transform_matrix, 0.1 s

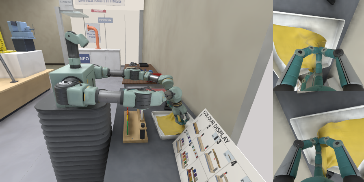R 727 -97 78, 37 -2 -93, -72 63 -30, 2, tips 0 -8 145, 7 5 144, -9 5 143. L 720 56 108, 35 -1 -94, 76 59 27, 0, tips 0 7 144, 5 -2 142, -11 -5 144. Base. Camera 334 -842 617, 8 93 -37, 100 -8 1
right matrix: -0.588 -0.717 0.375 0.727 -0.777 0.629 -0.016 -0.097 -0.224 -0.301 -0.927 0.078; gripper: 0.002; thumb: 0.000 -0.008 0.145; index: 0.007 0.005 0.144; middle: -0.009 0.005 0.143
left matrix: -0.549 0.761 0.345 0.720 0.809 0.588 -0.011 0.056 -0.211 0.273 -0.938 0.108; gripper: 0.000; thumb: 0.000 0.007 0.144; index: 0.005 -0.002 0.142; middle: -0.011 -0.005 0.144
base: 0.000 0.000 0.000

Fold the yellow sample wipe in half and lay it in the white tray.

right gripper: 0.004; thumb: 0.000 0.007 0.136; index: -0.012 -0.007 0.131; middle: 0.007 -0.004 0.132
left matrix: -0.548 0.761 0.347 0.719 0.809 0.587 -0.011 0.057 -0.212 0.275 -0.938 0.109; gripper: 0.002; thumb: 0.000 -0.006 0.136; index: -0.009 0.005 0.132; middle: 0.008 0.004 0.132
